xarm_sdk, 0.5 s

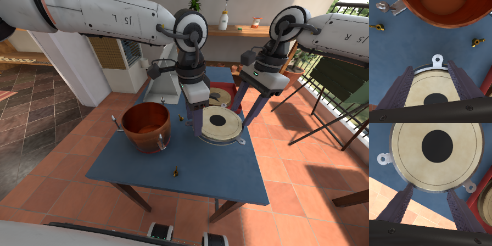R 509 -144 102, -5 10 -99, 93 38 -1, 70. L 442 20 101, 4 -9 -99, 93 38 0, 70. Base. Head 8 46. Camera 150 11 405, 69 10 -72, 14 -99 0
right.set_servo_cartesian([508.9, -144.1, 102.0, -179.7, -6.3, 112.2])
right.set_gripper_position(465)
left.set_servo_cartesian([442.2, 19.6, 100.9, -179.9, 5.8, 112.0])
left.set_gripper_position(465)
base.move(0.0, 0.0, 0.0)
head.move(8.0, 46.0)

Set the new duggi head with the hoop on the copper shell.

right.set_servo_cartesian([498.6, -106.3, 182.2, -180.1, -8.2, 111.4])
right.set_gripper_position(463)
left.set_servo_cartesian([441.4, 40.5, 183.2, -179.9, 7.8, 111.1])
left.set_gripper_position(463)
base.move(-0.2, 0.0, 0.0)
